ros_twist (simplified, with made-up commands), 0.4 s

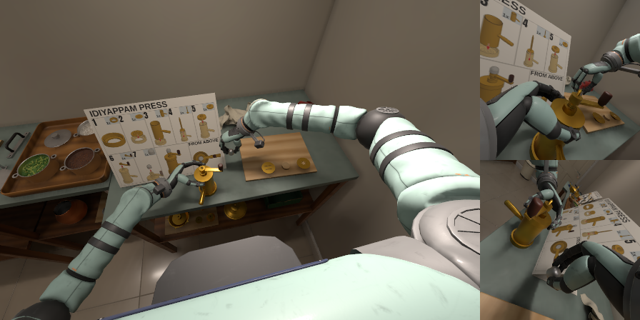R 485 -75 117, 0 0 -100, 29 96 0, 16, tips 13 24 104, 20 53 105, 6 51 105. L 410 40 113, -11 -93 -34, -99 11 0, 58, tips 13 -2 104, 20 -73 106, 5 -73 105. Base. Head -13 54. Camera 77 -16 662, 55 -13 -83, -22 -98 1

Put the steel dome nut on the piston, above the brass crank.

right_twist: {linear: {x: -0.101, y: 0.149, z: 0.129}, angular: {x: 0.00, y: 0.00, z: 0.00}}
right_gripper: {position: 0.001}
right_thumb: {thumb_x: 0.000, thumb_y: 0.000, thumb_z: 0.000}
right_index: {index_x: 0.000, index_y: 0.000, index_z: 0.000}
right_middle: {middle_x: 0.000, middle_y: 0.000, middle_z: 0.000}
left_twist: {linear: {x: 0.000, y: 0.000, z: 0.000}, angular: {x: 0.00, y: 0.00, z: 0.00}}
left_gripper: {position: 0.043}
left_thumb: {thumb_x: 0.000, thumb_y: 0.000, thumb_z: 0.000}
left_index: {index_x: 0.000, index_y: 0.000, index_z: 0.000}
left_middle: {middle_x: 0.000, middle_y: 0.000, middle_z: 0.000}
cmd_vel: {linear: {x: 0.000, y: 0.000}, angular: {z: 0.000}}
head: {pan: 0.00, tilt: 0.00}
